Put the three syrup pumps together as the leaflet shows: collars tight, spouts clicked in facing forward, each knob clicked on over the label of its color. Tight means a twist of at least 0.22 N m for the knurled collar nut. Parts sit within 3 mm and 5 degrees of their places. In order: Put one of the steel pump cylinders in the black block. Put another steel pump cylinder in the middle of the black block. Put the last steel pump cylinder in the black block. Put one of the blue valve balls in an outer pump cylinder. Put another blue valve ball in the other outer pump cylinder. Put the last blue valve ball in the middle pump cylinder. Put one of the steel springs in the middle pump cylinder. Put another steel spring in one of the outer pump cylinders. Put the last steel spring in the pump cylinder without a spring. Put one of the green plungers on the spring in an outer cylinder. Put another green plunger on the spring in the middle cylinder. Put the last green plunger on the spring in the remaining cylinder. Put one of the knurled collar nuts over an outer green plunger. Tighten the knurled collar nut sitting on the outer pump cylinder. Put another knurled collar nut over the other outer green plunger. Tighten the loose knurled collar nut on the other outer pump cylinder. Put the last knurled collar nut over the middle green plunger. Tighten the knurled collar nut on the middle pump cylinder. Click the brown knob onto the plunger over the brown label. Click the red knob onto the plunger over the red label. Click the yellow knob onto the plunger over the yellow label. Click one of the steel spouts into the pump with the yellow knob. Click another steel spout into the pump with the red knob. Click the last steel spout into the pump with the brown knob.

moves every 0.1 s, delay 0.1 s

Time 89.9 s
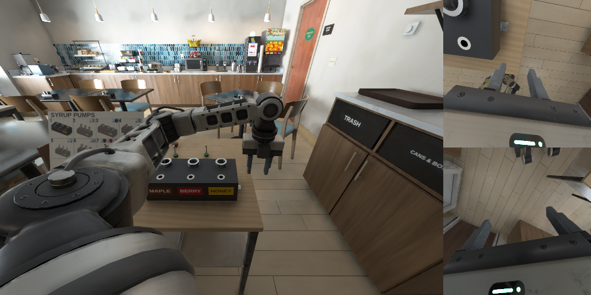C532 R594511228500600500433500574110e576479157 L530583345500600500600500491044e461543346 E548532

R500500500 B470502434
B473501442
B478501452
R500500501 B483501463
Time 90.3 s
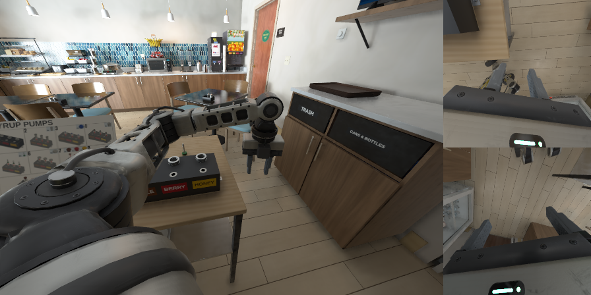C532 R594511228500600500433500574110e579479161 L530583344500600500600500491044e459543347 E548532

L500500501 B489500476
R500500502 L499500501 B495500489
L499500501 B503500496
R500500502 B513500495
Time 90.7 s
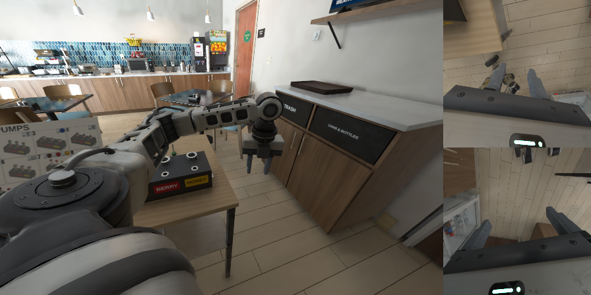C532 R594510228500600500433500574110e579479161 L529582345500600500600500491044e459543347 E548532

B524500490
B535499485
B544499481
B552499478
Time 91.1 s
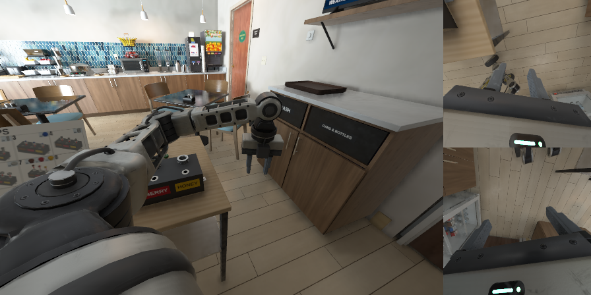C532 R594510228500600500433500574110e581479162 L529582345500600500600500491044e461543348 E548532

B558499475
R501500500 B563498473
L501500500 B566498472
B568498471
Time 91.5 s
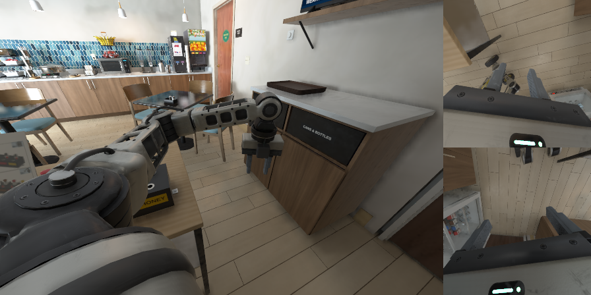C532 R594510228500600500433500574110e581479163 L529583345500600500600500491044e463543349 E548532

B568498471
B565498472
B561499474
B555499476
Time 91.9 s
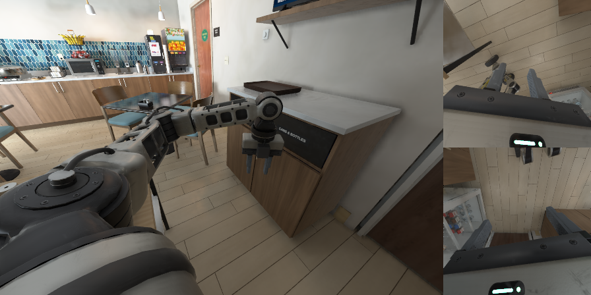C533 R594510228500600500433500574110e579479161 L529583345500600500600500491044e459543346 E548532

B548499479
B540499483
R499500499 B530500487
B520500491
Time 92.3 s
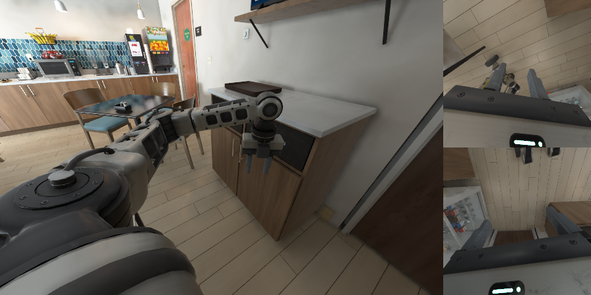C533 R594510228500600500433500574110e579479161 L529583345500600500600500491044e458543346 E548532

B509500496
B503500503
B504500513
B509500523
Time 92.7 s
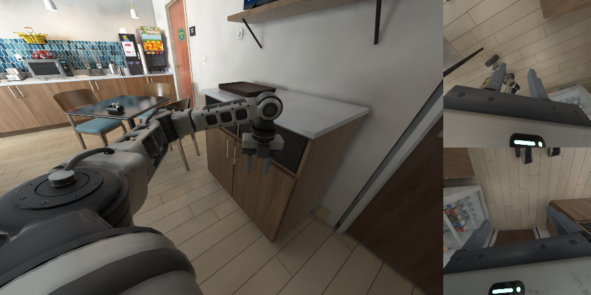C532 R594511228500600500433500574110e579479161 L529582345500600500600500491044e459543346 E548532

L500501501 B515500534
R501500502 L499501501 B519501543
B523501552
B525501560
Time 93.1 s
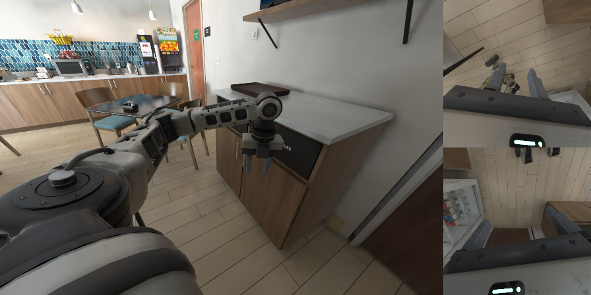C532 R594510228500600500433500574110e579479162 L529582345500600500600500491044e458543347 E548532

R500501501 B528502566
B530502572
B532502576
B533502579
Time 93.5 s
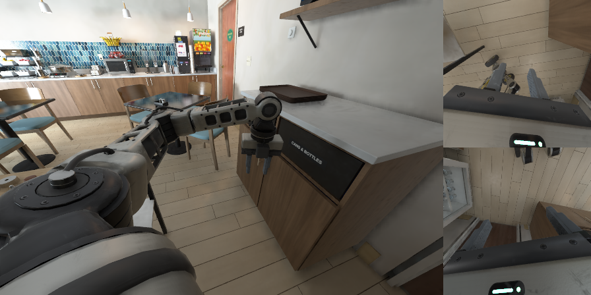C532 R594511228500600500433500574110e579479162 L529582345500600500600500491044e458543346 E548532

L499500500 B533503580
B533503581
B533503579
B532502576
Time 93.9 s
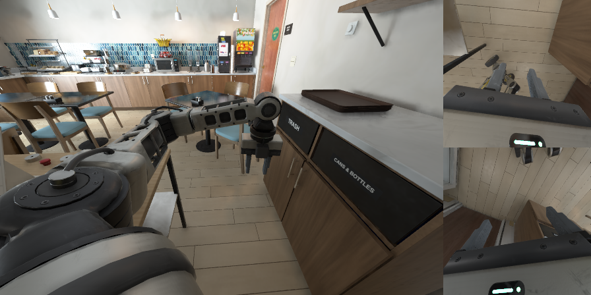C532 R594511228500600500433500574110e579479162 L529583345500600500600500491044e458543346 E548532

B530502572
B527502567
L500500500 B524501560
B521501552
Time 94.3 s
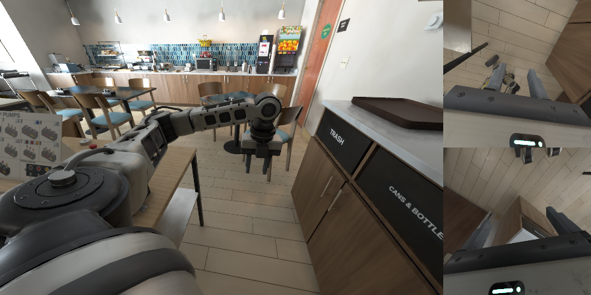C532 R594511228500600500433500574110e579478162 L529583345500600500600500491044e458543346 E548532

B518501543
B514500534
B510500524
R500500498 L501499499e501497500 B506500513
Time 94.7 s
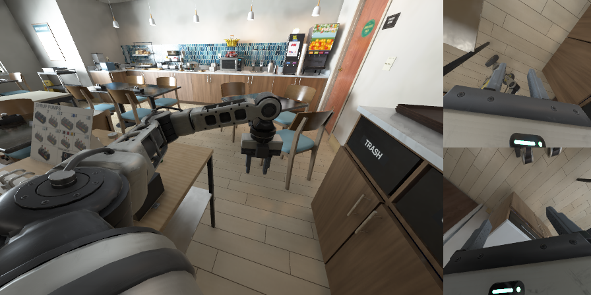C533 R594511228500600500433500574110e579478161 L529583345500600499600500491044e458543346 E548532

Le502497500
R500500499 L501500499 B504500502
R500500499 B510500504
B517500508
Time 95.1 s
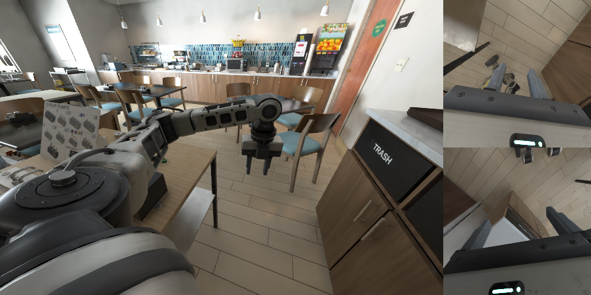C532 R594512228500600500433500574110e580479161 L529583345500600500600500491044e459544346 E548532

B523500511
B528500514
B533501516
B538501519
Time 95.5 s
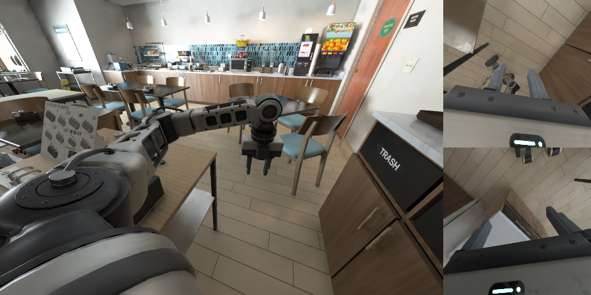C532 R594511228500600500433500574110e580479161 L529583345500600500600500491044e459544346 E548532

B543501521
B548501524
B552501526
B556501528
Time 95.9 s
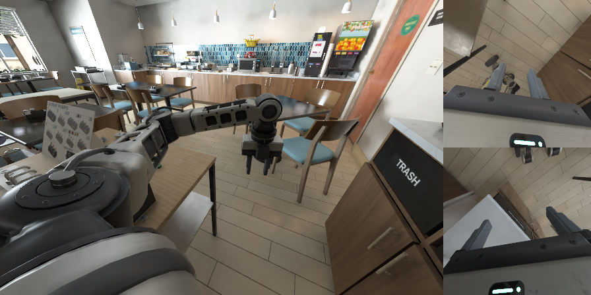C532 R594511228500600500433500574110e579479161 L529583345500600500600500491044e459544347 E548532

R500500501 B559501529
B563502531
L499500501 B566502532
B569502534
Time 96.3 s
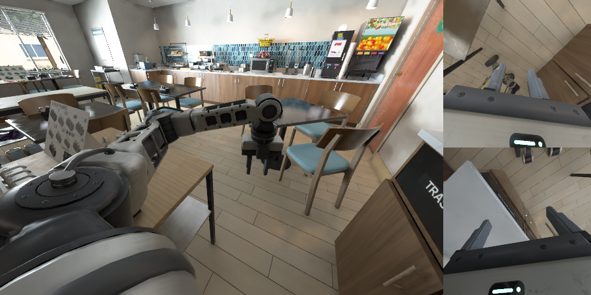C532 R594511228500600500433500574110e579479161 L529583345500600500600500491044e458544347 E548532

B571502535
B572503536
B573503536
B574503536
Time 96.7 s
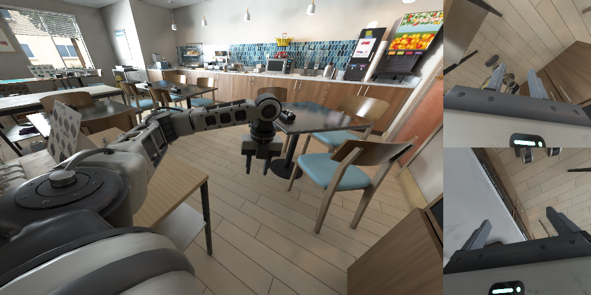C532 R594511228500600500433500574110e579479161 L529583345500600500600500491044e458544346 E548532

B575502537
B575502537
B574502536
B573503536
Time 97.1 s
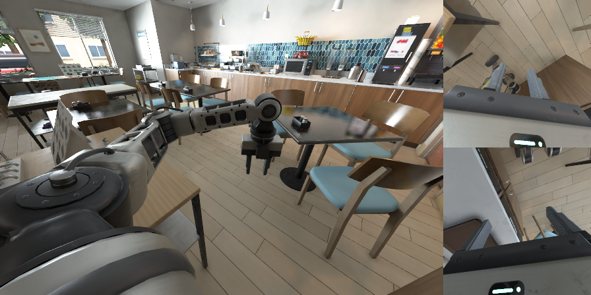C532 R594511228500600500433500574110e579479161 L529583345500600500600500491044e458544346 E548532

B572503535
B570502534
B567502533
L500500499 B564502532
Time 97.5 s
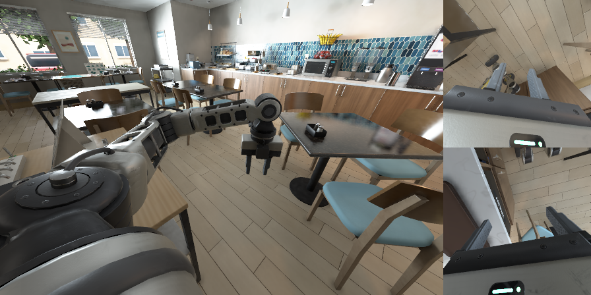C532 R594511228500600500433500574110e579479161 L529583345500600500600500491044e458544346 E548532

B561502531
B558501529
L500500500 B554501527
B550501524
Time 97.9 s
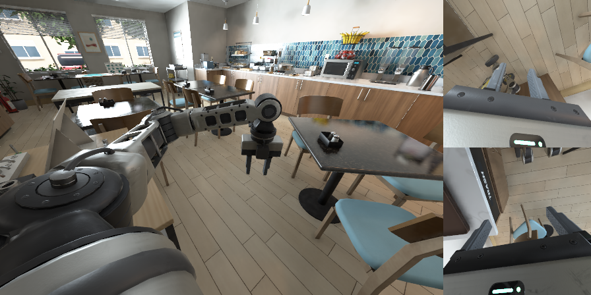C532 R594511228500600500433500574110e579479161 L529583345500600500600500491044e458544346 E548532

B545501522
B541501520
B536501518
B530500515
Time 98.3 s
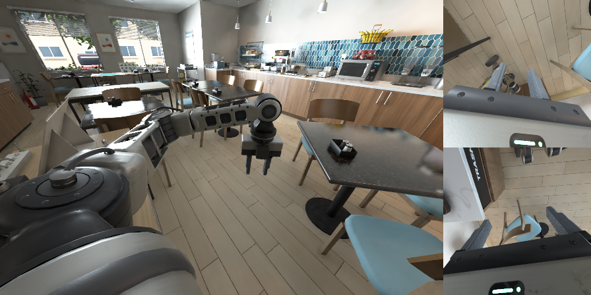C532 R594511228500600500433500574110e579479161 L529583345500600500600500491044e458544346 E548532

B524500512
L500499499 B519500509
B514500507
B508500504
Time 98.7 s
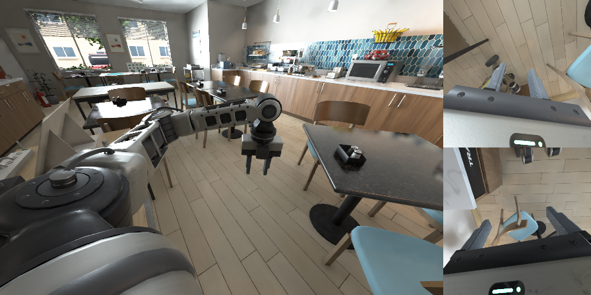C532 R594511228500600500433500574110e580479162 L529583345500600500600500491044e458544347 E548532

B503500502
B503500505
B508500512
B515500520
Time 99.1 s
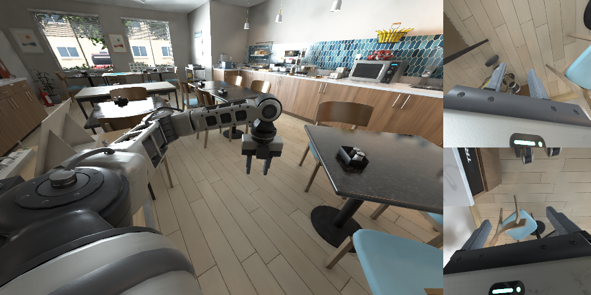C532 R594511228500600500433500574110e580479161 L529583345500600500600500491044e459544347 E548532

B520500528
B525501535
B529501542
L499501501 B533502548
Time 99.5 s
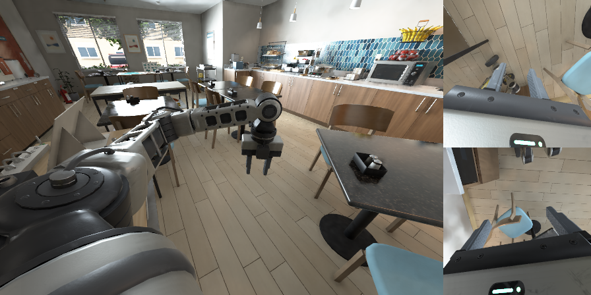C532 R594511228500600500433500574110e579479161 L529583345500600500600500491044e458544347 E548532

B537502554
R500500501 B541502560
B545502565
B548503569
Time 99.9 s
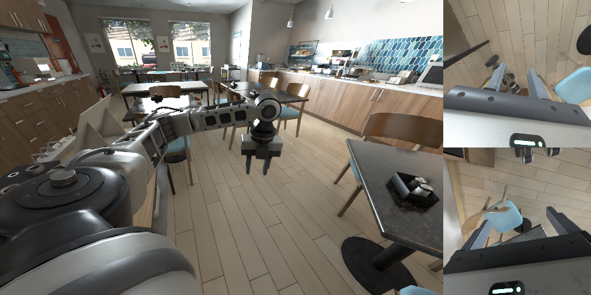C532 R594511228500600500433500574110e583479165 L529583345500600500600500491044e457544347 E548532

B551504573
B553504577
B555504580
B556504582
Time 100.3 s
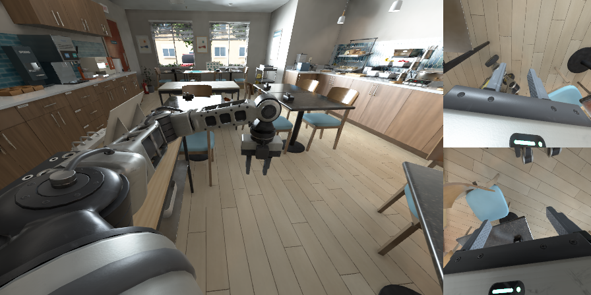C532 R594511228500600500433500574110e579479161 L529583345500600500600500491044e458544346 E548532

B557505584
L499500501 B558505585
B559505585
B558504584
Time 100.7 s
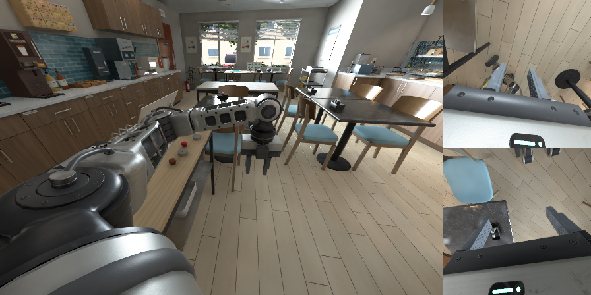C532 R594511228500600500433500574110e584479167 L529583345500600500600500491044e456544347 E548532

B557504583
B555504581
B554504579
B552504575
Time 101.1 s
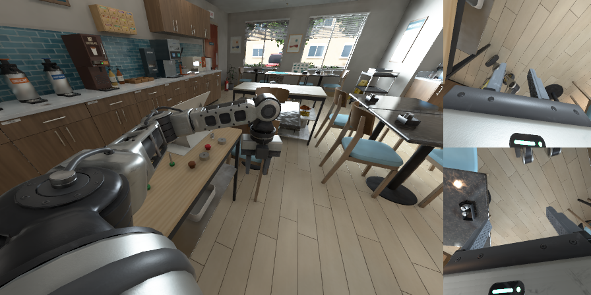C532 R594511228500600500433500574110e579479161 L529583345500600500600500491044e458544346 E548532

B550503572
B546503567
L500500499 B543502563
B539502557
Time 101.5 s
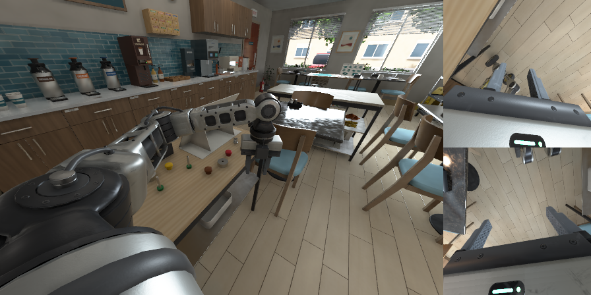C532 R594511228500600500433500574110e582479165 L529583345500600500600500491044e456544347 E548532

B535502551
B531501545
B526501539
B522501531
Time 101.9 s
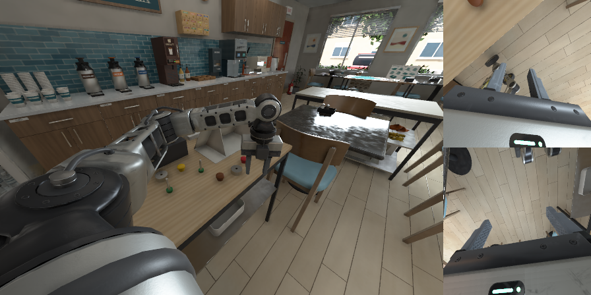C533 R594511228500600500433500574110e579479161 L529583345500600500600500491044e458544346 E548532

B517500524
L501500500 B512500517
R500500498 B506500509
hold
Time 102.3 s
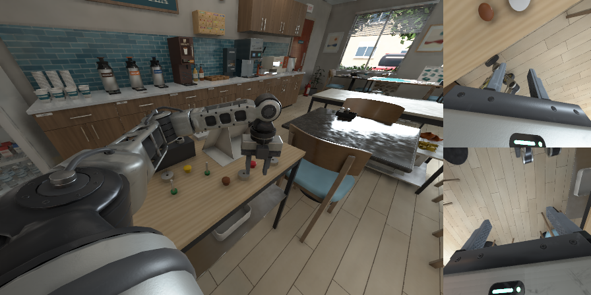C533 R594511228500600500433500574110e579479161 L529584345500600500600500491044e458544346 E548532

L500499499
hold
hold
hold
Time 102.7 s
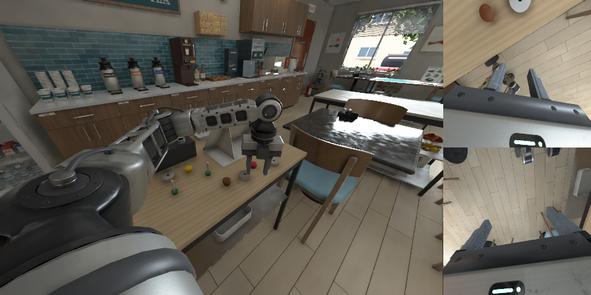C532 R594511228500600500433500574110e579479161 L529583345500600500600500491044e458544346 E548532

hold
hold
B508500500
B522500500
B539500499
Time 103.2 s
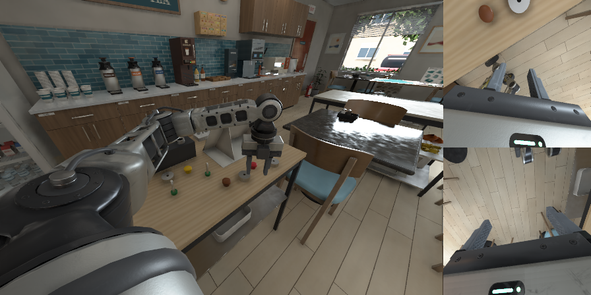C532 R594511228500600500433500574110e579479161 L530583345501600500600499491044e458544346 E548532

B550500499
B554500499
B550500499
B540500499
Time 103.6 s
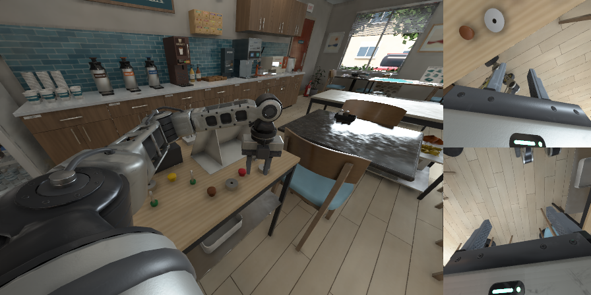C533 R594511228500600500433500574110e577479159 L529583344500600500600500491044e456544344 E548532

B525500500
hold
hold
hold
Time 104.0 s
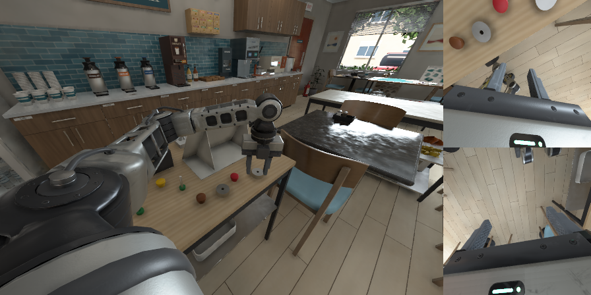C533 R594511228500600500433500574110e579479161 L529584344500600499600500491044e458544346 E548532

hold
hold
hold
hold
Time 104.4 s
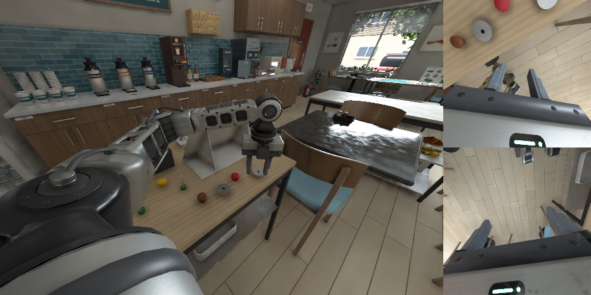C532 R594511228500600500433500574110e579479161 L529583344500600500600500491044e458544346 E548532

hold
L501503507501500500500
L502505516502500500500
L503509526503500500500
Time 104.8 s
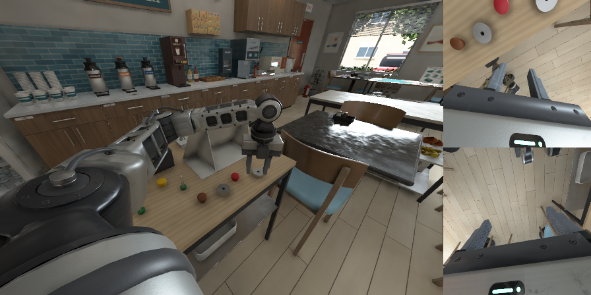C532 R594511228500600500433500574110e579479161 L530584347500600501600500491044e459544346 E548532

L503512535505500500500
L504515542506500499500
L505517546506500499500
L505518548506500499500
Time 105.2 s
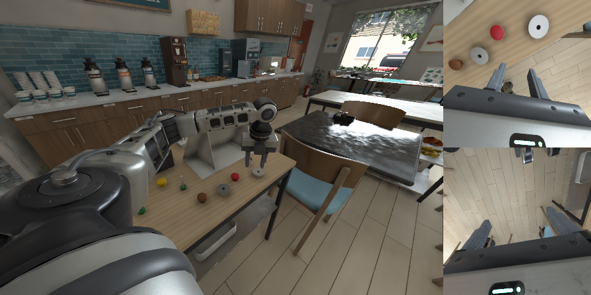C532 R594511228500600500433500574110e579479161 L531589362501600507600500491044e460545346 E548532

L505518549507500499500
L505518549507500499500
L505518548507500499500
L505518546507500499500
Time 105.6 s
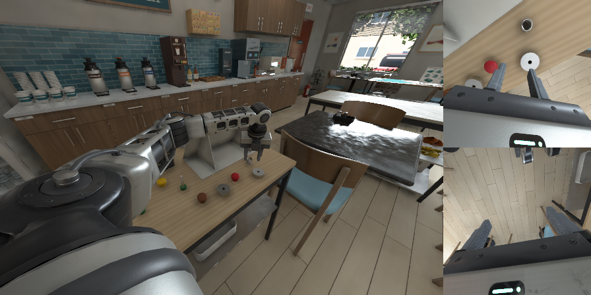C532 R594511228500600500433500574110e579479161 L533597383502599516600500491044e465547346 E548532

L505518542507500500500
L504517535506500500500
L503515526504500499500
L501513516
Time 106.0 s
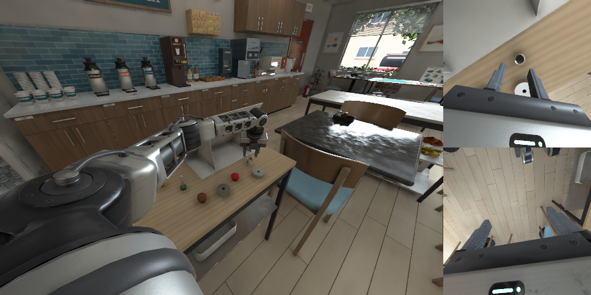C532 R594511228500600500433500574110e579479161 L535605400502597524600501491044e474549345 E548532

L501510507
L501505502501500500500
hold
L501500500
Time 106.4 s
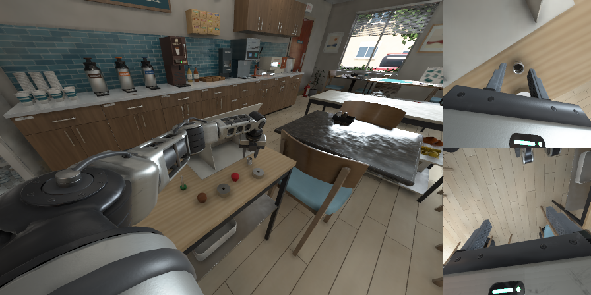C532 R594511228500600500433500574110e579479161 L535608402502597525600500491044e477550344 E548532

hold
hold
L501502501
L502505501
L502509501
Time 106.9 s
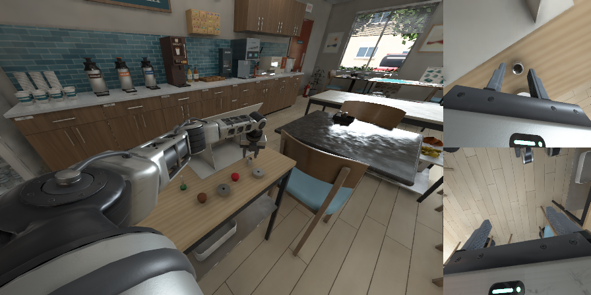C532 R594511228500600500433500574110e579479161 L535609403502597525600500491044e477550344 E548532

L502510500
L502508500
L500505500
hold
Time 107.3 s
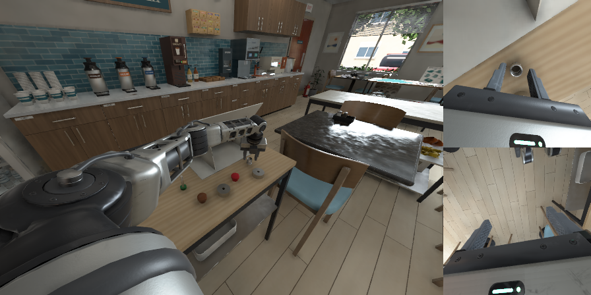C532 R594511228500600500433500574110e579479161 L536613403502597525600500491044e479552344 E548532

hold
hold
L500500500500500500471
hold
hold
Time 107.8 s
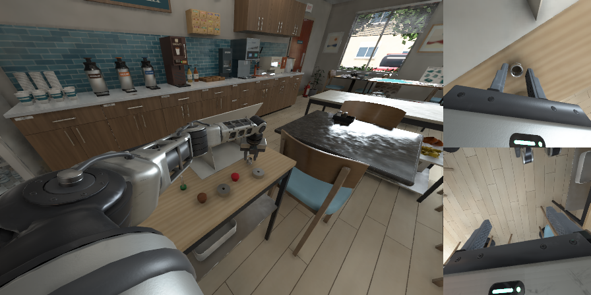C532 R594511228500600500433500574110e579479161 L536613403502597525600500491024e479552344 E548532

hold
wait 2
L498493496
L494485491500499500500
L486478481500497500500e468489506
